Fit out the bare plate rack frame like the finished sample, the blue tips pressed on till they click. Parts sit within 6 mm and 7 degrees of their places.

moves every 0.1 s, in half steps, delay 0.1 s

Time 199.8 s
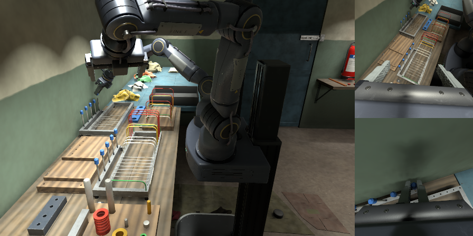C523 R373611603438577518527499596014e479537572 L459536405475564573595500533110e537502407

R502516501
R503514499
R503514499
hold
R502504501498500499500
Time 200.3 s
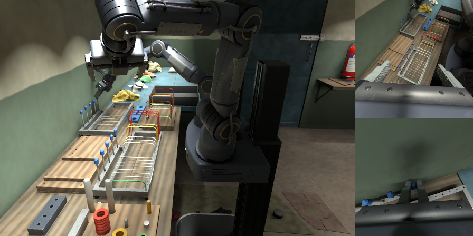C523 R373615603438576518528499596014e478539573 L459536405475564573595500533110e537502407

hold
R503502499
R504504500
R504506500
R504512501
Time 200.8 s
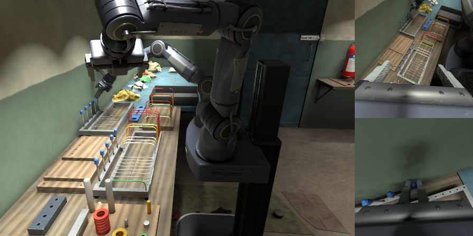C523 R373615603438576518528500596014e478539573 L459536405475564573595500533110e537502407

R504520500
R503528499
R504530500
R506534500
R504530501
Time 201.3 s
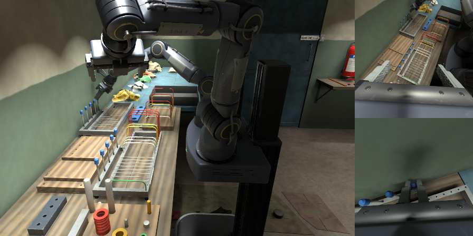C523 R372617603437575518528500596014e478540573 L459536404475564573595500533110e537502407

hold
hold
R506516500
R506506500
R504502500
R503500499499500497510
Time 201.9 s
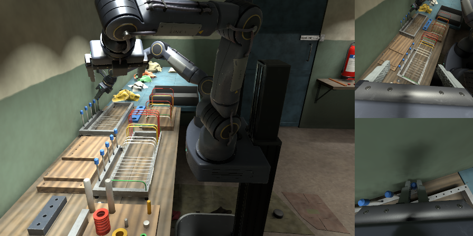C523 R373617603438576518528500596014e478540573 L458536405475564573595500533110e537502407

hold
hold
hold
hold
R502496501
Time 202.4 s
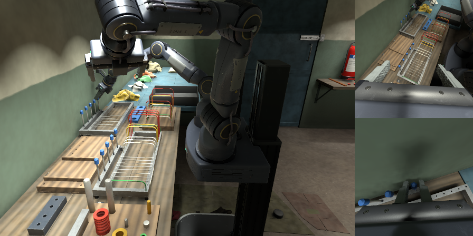C523 R373618603438577517528500596024e478540573 L459536405475564573595500533110e537502407

R504492501
R504472500
R511452500
R538440506500498496500
R569442511498496493489
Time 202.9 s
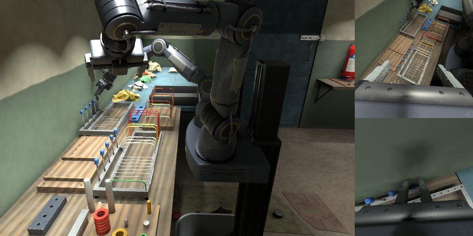C523 R376609604439578517527500596024e482534573 L458536405475564573595500532110e537502407

R593458513497494490500
R603478515496492488500
R607488516496492488500
R609492517496494488500
R609494517496494488500
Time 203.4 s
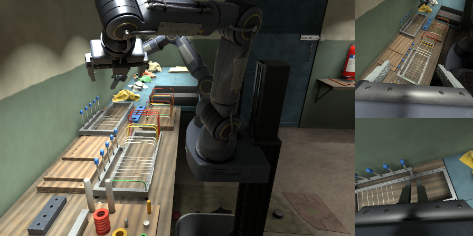C523 R403602608446583511521500598013e502520579 L459536405475564573595500532110e537502407

R611494516496492488500
R611492516496492488500
R610492515496492488500
R607494516497494486500
R611492518497494486500
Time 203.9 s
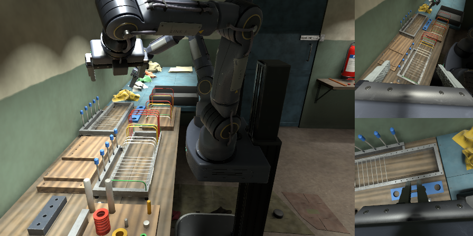C523 R430601612454589506515501599013e518513580 L459536405475564573595500532110e537502407

R609492517496492488500
R607492516496492488500
R607492516496494488500
R607492516496494488500
R611496518496494488500
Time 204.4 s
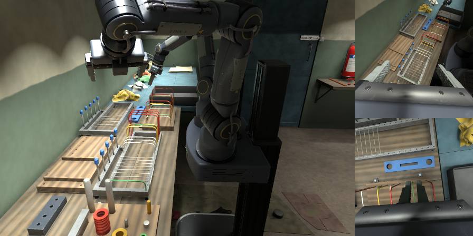C523 R459599616464593500509503600013e533507575 L459536405475564573595500532110e537502407

R603500515496494488500
R577510511497494490500
R551522506
R524546505499498497500
R510564502
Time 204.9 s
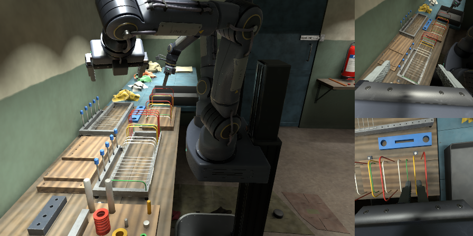C523 R479604620472596496504505600013e538505572 L459536405475564573595500532110e537502407

R502564501
R502548501
R503528499
hold
hold
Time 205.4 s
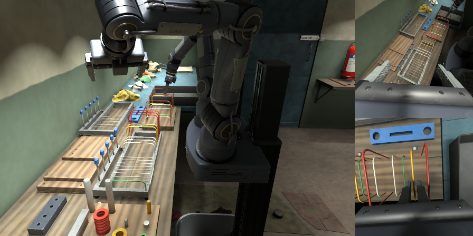C523 R480615620472596496504505600013e534507577 L459536405475564573595500533110e537502407

hold
R501506498503500499500
R501516496504500500500
R502524494
R503524499
R503518499
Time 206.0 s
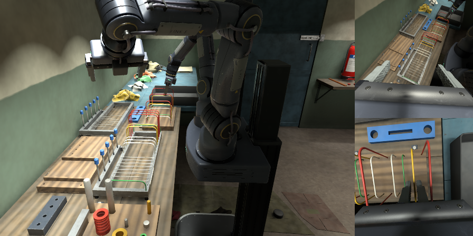C523 R480619619472596498504503600013e533508578 L459536405475564573595500533110e537502407

R502508501
R502502501
hold
hold
R503498499500500500487
hold
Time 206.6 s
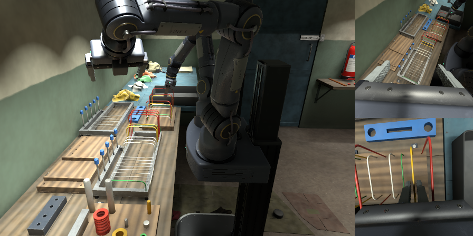C523 R480621619472596498504503600013e533509579 L459536405475564573595500533110e537502407

hold
hold
R500494500
R500474500
R500448500
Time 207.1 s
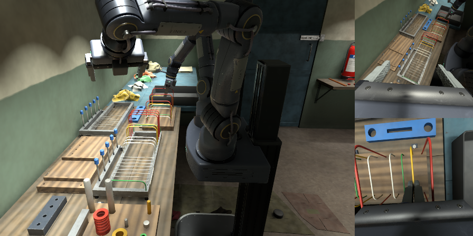C523 R480618619472596498504504600002e533508578 L459536405475564573595500533110e537502407

R490422498
R473408498
R441426497
R413454498502500501500
R399480497
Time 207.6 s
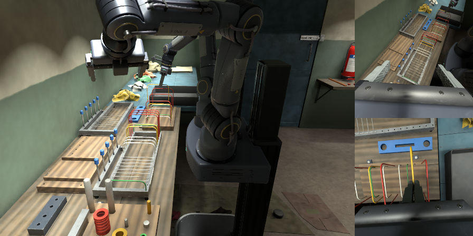C523 R468600619472596498504503600002e535506574 L459536405475564573595500533110e537502407

R391490496
R393498496502500501500e441532538
R393498496
R392498498
R391498496502500501500
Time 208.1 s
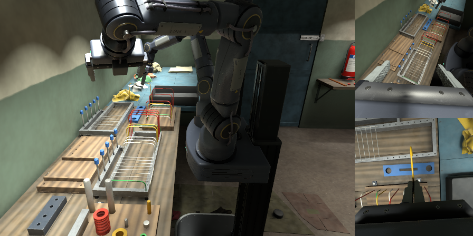C523 R441599618473596499504502600002e522512581 L459536405475564573595500533110e537502407

R393500496
R394504497
R401520497501500503500
R416538497503500503500
R448546498
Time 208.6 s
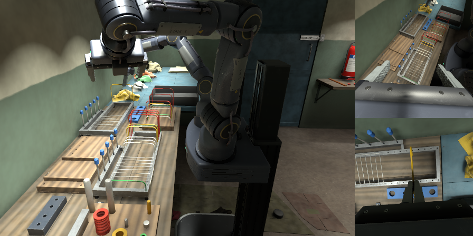C523 R410604617473596501504501600002e495530585 L459536405475564573595500533110e537502407

R477542500
R495524502
R502506501
hold
hold
